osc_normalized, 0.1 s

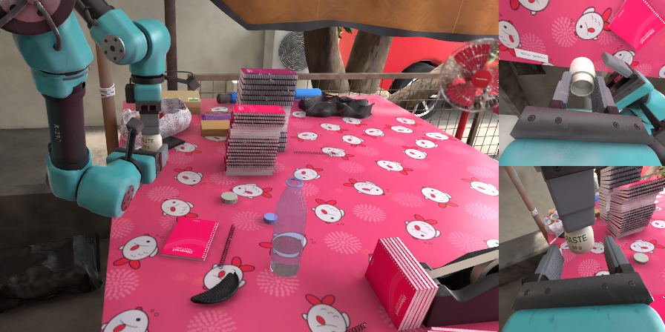R 566 88 164, 49 87 0, 87 -49 0, 68. L 579 118 214, 0 0 -100, -17 -99 0, 36. Camera 470 -771 550, 34 83 -44, 94 -35 5

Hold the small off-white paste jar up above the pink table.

[0.036, 0.059, 0.000, 0.000, 0.000, 0.000, -0.27, 0.000, 0.000, 0.000, 0.000, 0.000, 0.000, 0.36]
